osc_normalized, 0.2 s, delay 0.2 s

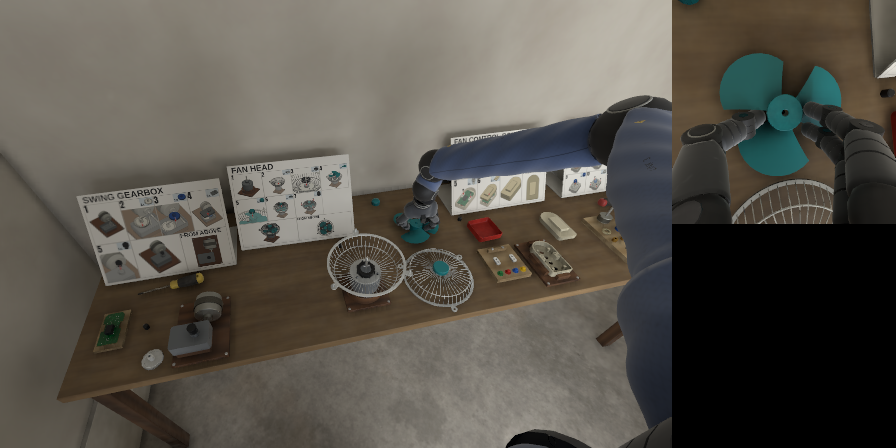R 900 -516 34, 31 -20 -93, -20 -97 14, 49, tips 0 -36 177, 15 35 178, -15 35 178. Base. Camera 138 -27 891, 69 -16 -71, -23 -97 0

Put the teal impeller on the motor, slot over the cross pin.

[0.000, 0.000, 0.000, 0.000, 0.000, 0.000, 0.47, 0.000, -0.024, 0.001, 0.000, 0.027, 0.001, 0.000, -0.016, 0.000, 0.000, 0.000, 0.000]
